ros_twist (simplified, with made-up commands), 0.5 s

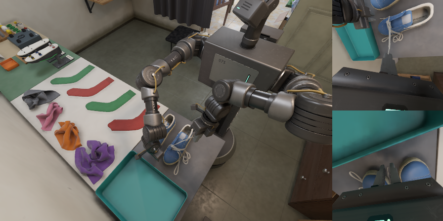R 615 -111 47, -1 0 -100, -6 -100 0, 14. L 472 40 247, 36 -9 -93, -84 40 -37, 0. Base. Camera 767 148 920, -41 -39 -83, -65 76 -4

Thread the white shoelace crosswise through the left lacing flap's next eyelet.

right_twist: {linear: {x: 0.000, y: 0.000, z: 0.000}, angular: {x: 0.00, y: 0.00, z: 0.00}}
right_gripper: {position: 0.014}
left_twist: {linear: {x: 0.053, y: 0.117, z: 0.188}, angular: {x: 0.41, y: -0.26, z: -0.38}}
left_gripper: {position: 0.000}
cmd_vel: {linear: {x: 0.000, y: 0.000}, angular: {z: 0.000}}
